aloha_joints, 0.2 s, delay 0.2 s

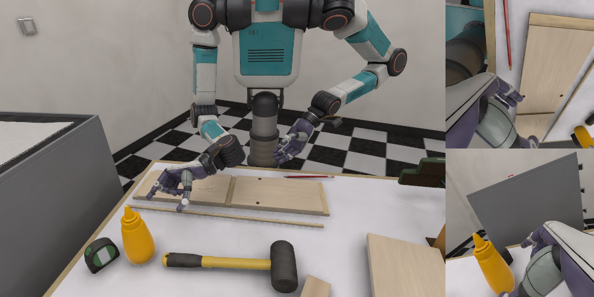R joints 3 8 -28 102 -61 -89 147, 484 -225 118, 83 -24 -51, -23 -97 9, 50, tips 15 0 122, 15 95 121, 6 36 87, -8 32 78, -18 32 71. L joints -44 45 -25 140 -164 31 3, 198 71 117, 69 -72 -9, 19 6 98, 61, tips 15 -10 122, 21 -86 123, 4 -86 123, -13 -86 120, -27 -87 105. Torso joints 434. Camera 933 46 555, -84 -20 -50, -20 98 -5
[-0.771, 0.790, -0.438, 2.445, -2.859, 0.545, 0.045, 0.66, 0.015, -0.010, 0.122, 0.021, -0.086, 0.123, 0.004, -0.086, 0.123, -0.013, -0.086, 0.120, -0.027, -0.087, 0.105, 0.054, 0.141, -0.497, 1.772, -1.072, -1.551, 2.572, 0.54, 0.015, 0.000, 0.122, 0.015, 0.095, 0.121, 0.006, 0.036, 0.087, -0.008, 0.032, 0.078, -0.018, 0.032, 0.071, 0.434]

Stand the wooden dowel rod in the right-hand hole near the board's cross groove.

[-0.770, 0.790, -0.439, 2.444, -2.859, 0.544, 0.044, 0.66, 0.015, -0.009, 0.122, 0.020, -0.085, 0.123, 0.004, -0.086, 0.122, -0.012, -0.086, 0.119, -0.027, -0.087, 0.105, 0.011, 0.249, -0.545, 1.923, -0.934, -1.500, 2.303, 0.29, 0.016, 0.016, 0.106, 0.017, 0.077, 0.105, 0.006, 0.036, 0.087, -0.008, 0.031, 0.078, -0.018, 0.032, 0.070, 0.434]
